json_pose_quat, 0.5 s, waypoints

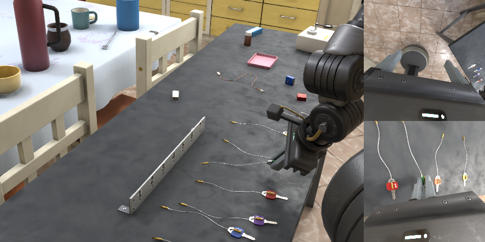R 292 -659 836, 17 -54 -82, -39 -81 45, 7. L 547 -67 1031, 0 0 -100, 0 -100 0, 110. Camera 678 30 1365, -21 -84 -50, -97 22 4
{"right": {"position": [0.292, -0.659, 0.836], "rotation": [0.263, 0.940, -0.168, 0.137], "gripper": 0.007}, "left": {"position": [0.547, -0.067, 1.031], "rotation": [0.001, -1.000, 0.000, 0.000], "gripper": 0.110}}

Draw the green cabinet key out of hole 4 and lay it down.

{"right": {"position": [0.289, -0.661, 0.823], "rotation": [0.273, 0.940, -0.158, 0.133], "gripper": 0.018}, "left": {"position": [0.547, -0.067, 1.030]}}
